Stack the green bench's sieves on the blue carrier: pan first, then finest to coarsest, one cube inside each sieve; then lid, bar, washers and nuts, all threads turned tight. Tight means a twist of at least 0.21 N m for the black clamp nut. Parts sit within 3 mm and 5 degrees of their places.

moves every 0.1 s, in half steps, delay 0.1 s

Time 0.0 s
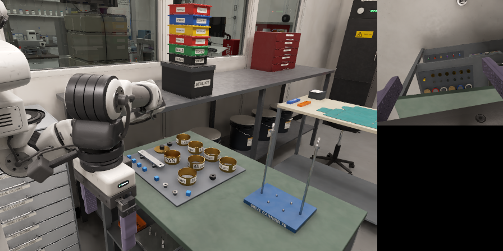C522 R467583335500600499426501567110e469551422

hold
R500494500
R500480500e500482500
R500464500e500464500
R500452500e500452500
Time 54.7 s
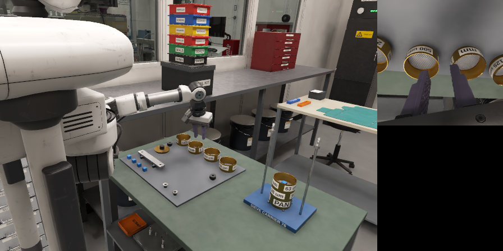C522 R513618516512597523410501544028e424575467

R448504604500490500500
R448504604501488499500e513504502
R449504602503488500500e518504502
R450506599503490500500
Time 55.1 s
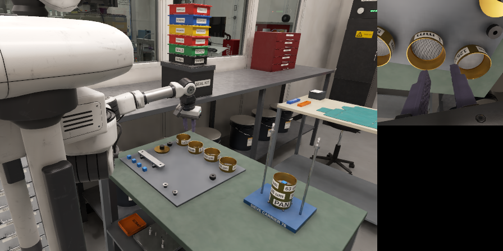C522 R501620537510597523407501536028e425575468

R460514584501492501500
R476520560501494499500
R490520533
R496512514
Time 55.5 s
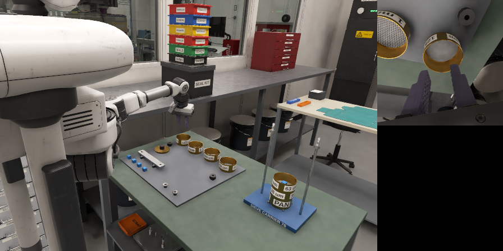C522 R493623552509597524405501532028e431575469

R501504501501500501500
R501500499
hold
R501506501500500500540
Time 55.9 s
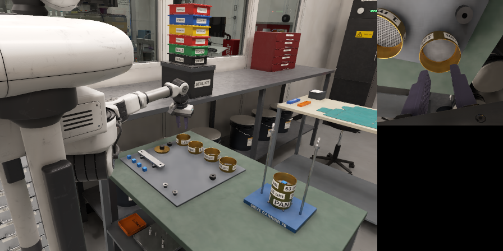C522 R493624553508597524405500532028e432575469

R501516501500500500540
R501524501500500500540
R501526501500500500540
R501526501500500500534
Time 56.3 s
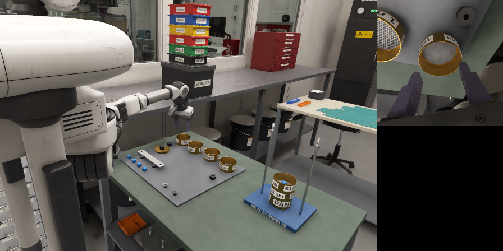C522 R493627553508597524405500532058e432577469

R500528503
R501528504
R503526506
R503524506
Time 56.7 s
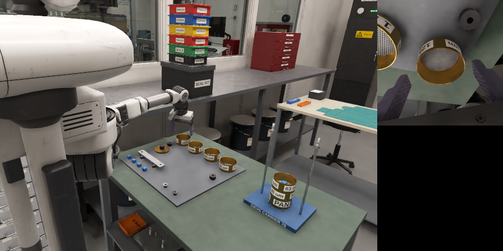C522 R494633554508597524405500532085e433579469

R501526507
R501526507
R501526507
R503526506
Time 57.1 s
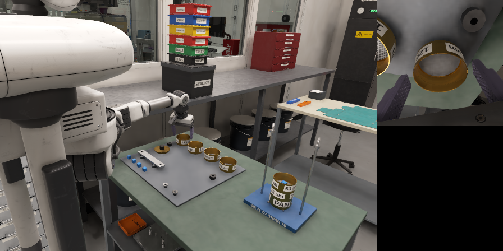C522 R494639555508597524405500532085e435582469

R503526506
R503520506
hold
hold
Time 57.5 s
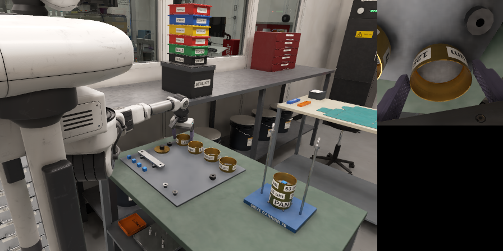C522 R494643556508597524405500532085e437584468

hold
R500500500500500500483
hold
hold
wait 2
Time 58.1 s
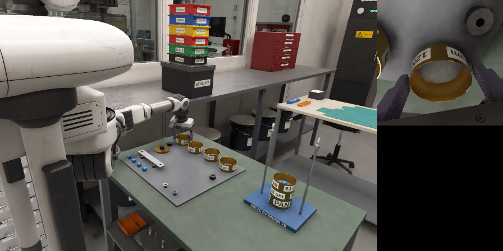C522 R494643556508597524405500532077e437584469

hold
R500484500
R500458500
R503436494
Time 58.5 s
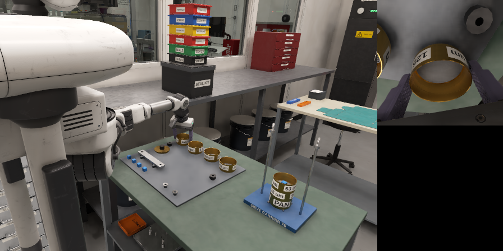C522 R494641556508597524405500532076e437584469

R506430486
R514444468500504500500
R527464443500506500500
R538478420500508500500e461504495
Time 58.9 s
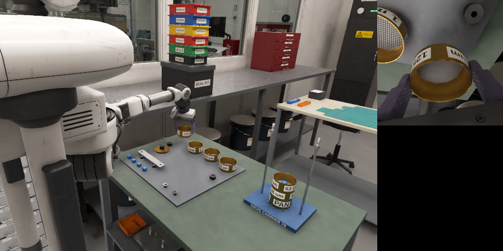C522 R497629552508597525406500533076e434577469

R545484403499510501500
R549486396497510500500
R552488394497510500500
R551486392499512499500
